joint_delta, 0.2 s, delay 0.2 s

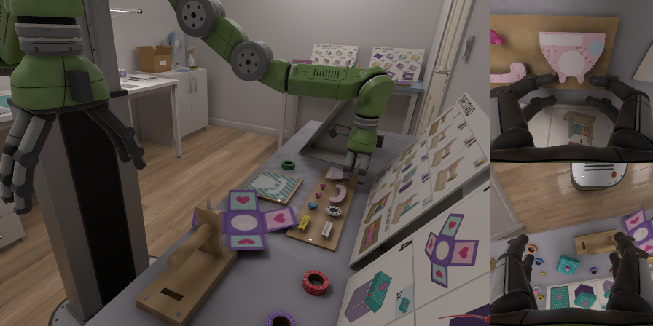R joints 6 -45 92 70 106 164 10, 397 -230 1007, 0 0 -100, 0 100 0, 126, tips 18 -74 147, 18 74 147, -18 74 147, -18 -74 147. L joints 21 34 8 47 146 107 45, 583 392 815, 0 0 -100, -17 98 0, 44, tips 18 30 131, 18 -30 131, -18 -30 131, -18 30 131. Torso joints 766. Base. Camera 770 -382 1186, -54 74 -41, 80 60 3

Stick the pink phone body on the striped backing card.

L500501499499502496502480t500488500i500511500m500511500r500489500 B500500500
